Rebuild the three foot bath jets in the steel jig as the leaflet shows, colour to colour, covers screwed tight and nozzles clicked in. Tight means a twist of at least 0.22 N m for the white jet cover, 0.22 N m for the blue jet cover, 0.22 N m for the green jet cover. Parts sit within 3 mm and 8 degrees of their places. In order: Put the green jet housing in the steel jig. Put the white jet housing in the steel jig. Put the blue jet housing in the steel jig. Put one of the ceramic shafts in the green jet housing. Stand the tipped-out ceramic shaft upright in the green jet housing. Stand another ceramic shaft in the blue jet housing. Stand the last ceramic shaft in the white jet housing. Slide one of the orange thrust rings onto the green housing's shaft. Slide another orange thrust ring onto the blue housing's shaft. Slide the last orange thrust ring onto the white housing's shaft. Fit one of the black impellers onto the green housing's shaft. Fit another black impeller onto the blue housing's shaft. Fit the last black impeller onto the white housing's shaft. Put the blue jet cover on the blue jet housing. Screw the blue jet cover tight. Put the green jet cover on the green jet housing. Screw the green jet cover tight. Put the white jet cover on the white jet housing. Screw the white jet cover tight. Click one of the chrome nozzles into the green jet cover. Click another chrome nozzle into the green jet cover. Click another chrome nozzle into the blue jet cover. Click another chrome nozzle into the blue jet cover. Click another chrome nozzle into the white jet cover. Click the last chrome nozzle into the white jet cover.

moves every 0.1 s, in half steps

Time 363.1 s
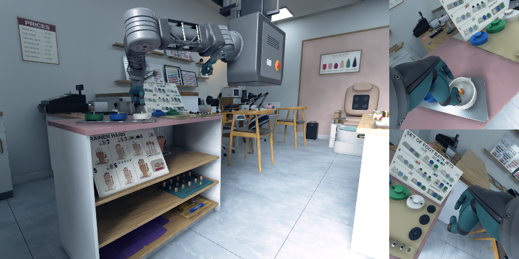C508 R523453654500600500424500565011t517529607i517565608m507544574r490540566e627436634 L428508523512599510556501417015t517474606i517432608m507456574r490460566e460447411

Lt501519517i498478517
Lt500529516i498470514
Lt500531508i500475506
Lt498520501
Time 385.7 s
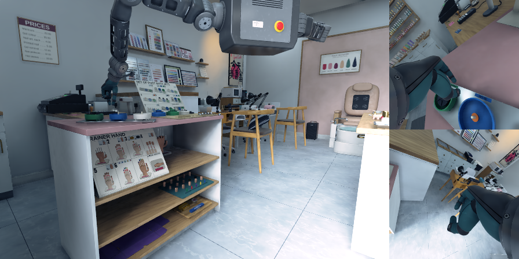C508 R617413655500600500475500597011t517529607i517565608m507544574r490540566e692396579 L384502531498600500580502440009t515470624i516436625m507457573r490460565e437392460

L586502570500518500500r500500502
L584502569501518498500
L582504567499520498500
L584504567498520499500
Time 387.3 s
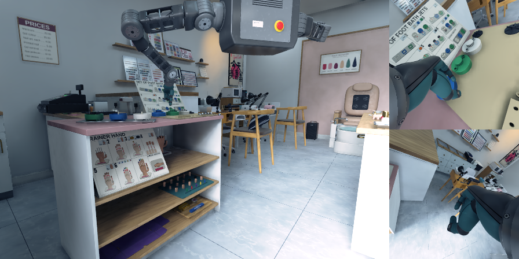C508 R617414655500600500475500597011t517529607i517565608m507544574r490540566e692396579 L461505592499600500524500403016t515475625i516432625m506457574r490460566e428414496

L584500569500522500500
L584502567500522500500
L584502567500522500500
L584502567501520498500e527524585
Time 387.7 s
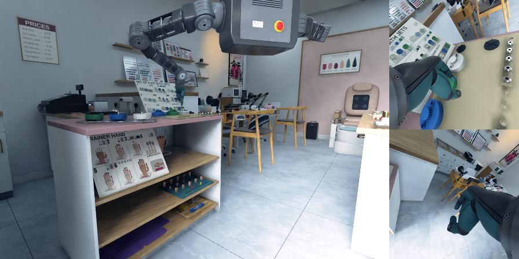C508 R617413655500600500475500597011t517529607i517565608m507544574r490540566e692396579 L479505606499600500507500400016t515475625i516432625m506457574r490460566e432421514

L584500567501518498500e531520585
L584502567500518500500e537520584
L585502565500518500500e542518582
L585504565500516500500e547516579
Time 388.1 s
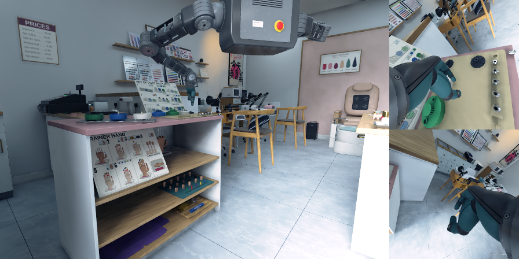C508 R617413655500600500475500597011t517529607i517565608m507544574r490540566e692396579 L498505621500600500493500400016t515475625i516432625m506457574r490460566e440425533

L582506562501514498500e551516574
L574508558501512498500e551516566
L564514551500510500500e550516557
L554520541502508501500e547516545
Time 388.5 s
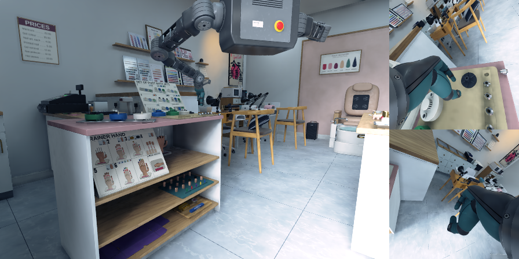C508 R617414655500600500475500597011t517529607i517565608m507544574r490540566e692396579 L514507634500600499484499401016t515475625i516432625m506457574r490460566e451428548

L541526531
L525532520500502500500
L512532510
L503524503
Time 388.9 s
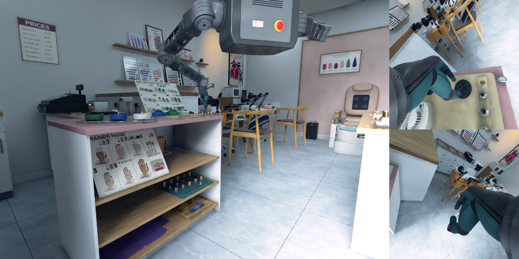C508 R617413655500600500475500597011t517529607i517565608m507544574r490540566e692396579 L520514639500600499482499402016t515475625i516432625m506457574r490460566e458432553

L501516498
hold
hold
hold
hold
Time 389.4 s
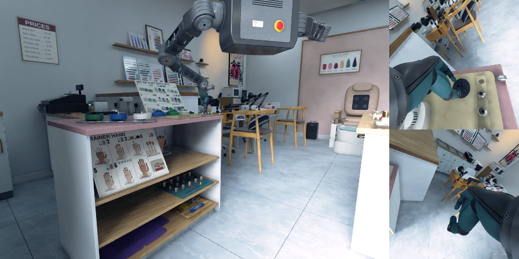C508 R617413655500600500475500597011t517529607i517565608m507544574r490540566e692396579 L520516639500600500482500402016t515475625i516432625m506457574r490460566e459433553

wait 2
L499500502
hold
L499498502
hold
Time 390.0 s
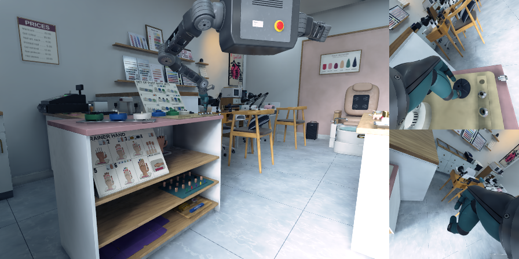C508 R617413655500600500475500597011t517529607i517565608m507544574r490540566e692396579 L520516639500600500482500402016t515475625i516432625m506457574r490460566e459433553

hold
hold
L501506502
L502512507
L505518506
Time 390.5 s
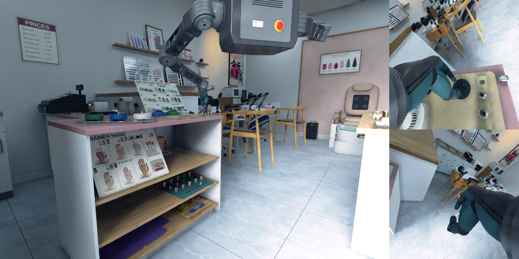C508 R617413655500600500475500597011t517529607i517565608m507544574r490540566e692396579 L521517640500600500482500402016t515475625i516432625m506457574r490460566e460434553

L501520502500498500500
L500516500
L500510500
L500506500
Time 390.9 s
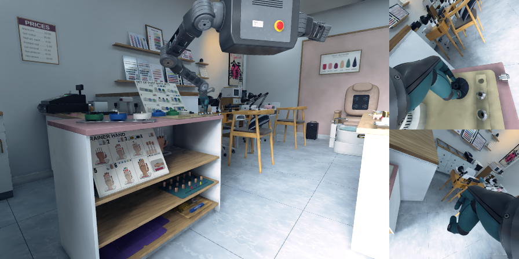C508 R617413655500600500475500597011t517529607i517565608m507544574r490540566e692396579 L521520640500600500482500402016t515475625i516432625m506457574r490460566e461436554

hold
L500500500
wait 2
Lt500493499i499504500
hold
Lt500493500i500504500
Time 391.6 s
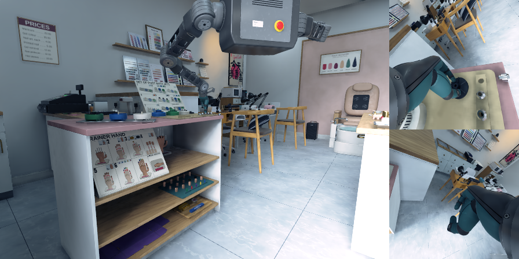C508 R617413655500600500475500597011t517529607i517565608m507544574r490540566e692396579 L521520640500600500482500402010t515470624i515434625m506457574r490460566e461436554

Li500505500
Lt500497500
Lt500496500i500504500
Lt500495500i501505500
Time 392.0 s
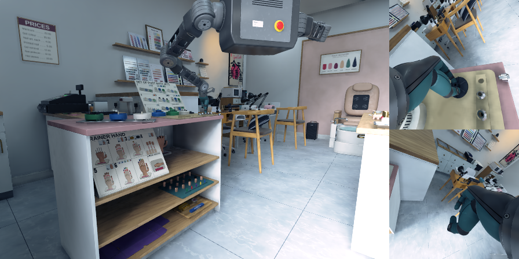C508 R617413655500600500475500597011t517529607i517565608m507544574r490540566e692396579 L521520640500600500482500402004t515467624i515438625m506457574r490460566e461436554

Lt500500499i500501500
Lt501496498i501505498m500500499r500500499
Lt501492497i501509497m501500497r500500497
Li501508497
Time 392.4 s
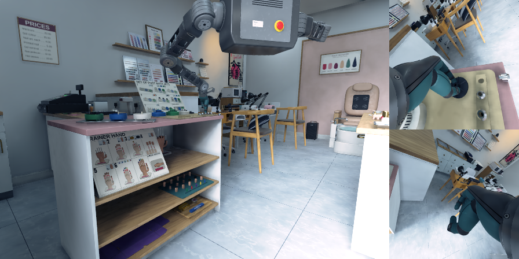C508 R617413655500600500475500597011t517529607i517565608m507544574r490540566e692396579 L521520640500600500482500402003t515466624i516440625m506457573r490460565e461436553

Lm500500497r500500497
Lm500500497r500500497
Lm500500497
Lm500500497r500500497
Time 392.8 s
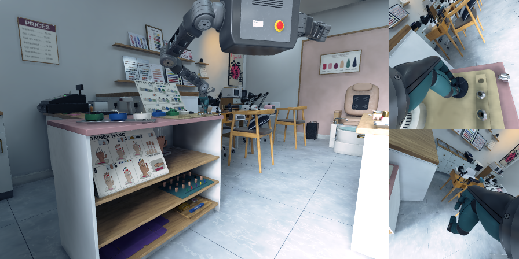C508 R617413655500600500475500597011t517529607i517565608m507544574r490540566e692396579 L521521640500600500482500402003t515466624i516440625m507456569r490460561e461436554

L500492500
L500480500m500500497r500499497
L497464497
L490450491500498500500e473472492
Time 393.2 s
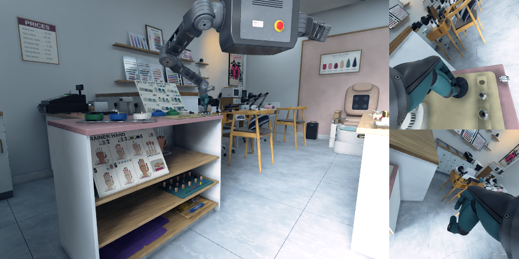C508 R617413655500600500475500597011t517529607i517565608m507544574r490540566e692396579 L521516640500600500482500402003t515466624i516440625m507456566r490459558e460434553

L472450475500494500500m500500497r500499498e460470480
L451458454500490500500e444474456
L434470436500488500500e437478439
L426480428500486500500m500499499r500499499e436482427
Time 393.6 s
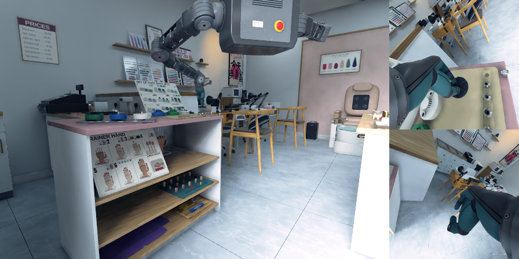C508 R617413655500600500475500597011t517529607i517565608m507544574r490540566e692396579 L511507631500600501489501401003t515466624i516440625m507456563r490458556e448428544

L424486425498484499500e442484422
L424490425498482499500e449482420
L424494425500480500500e455480420
L422494424500478500500
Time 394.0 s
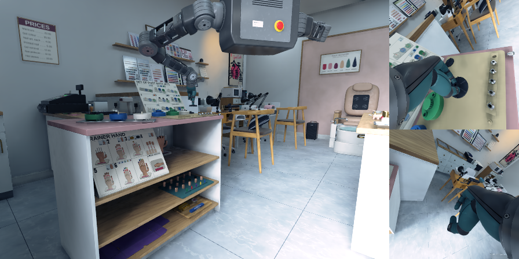C508 R617413655500600500475500597011t517529607i517565608m507544574r490540566e692396579 L494504614500600501503501400003t515466624i516440625m507455563r490457556e437425527

L422494424498478499500
L422494424498478499500
L422492424499478502500
L422492424499476502500
